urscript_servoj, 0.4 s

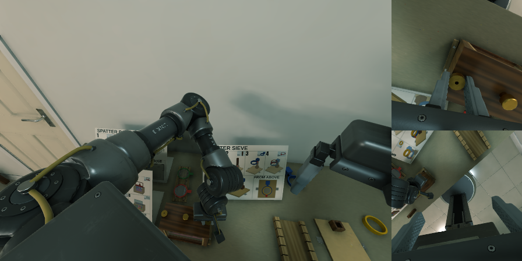R joints 141 16 -86 125 -70 50 -149, 309 -74 567, 0 0 -100, 0 -100 0, 110. L joints 85 10 -120 132 -69 -24 65, 311 127 145, 0 0 -100, -59 80 0, 24. Torso joints 875. Base. Head 36 40. Camera 119 49 780, 62 44 -65, 58 -81 0
servoj([2.4694, 0.2745, -1.4939, 2.1840, -1.2195, 0.8710, -2.6003]) # right
rq_move(0) # right
servoj([1.4908, 0.1780, -2.0983, 2.2973, -1.2009, -0.4109, 1.1287]) # left
rq_move(199) # left
set_torso([0.875])
set_base([0.000, 0.000, 0.0000])
set_head([0.6200, 0.7012])

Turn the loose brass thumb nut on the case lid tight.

servoj([2.4689, 0.2735, -1.4942, 2.1836, -1.2194, 0.8703, -2.6001]) # right
servoj([1.4914, 0.1776, -2.1010, 2.2960, -1.1975, -0.4123, 0.2484]) # left
rq_move(255) # left
set_base([0.000, 0.000, -0.0004])
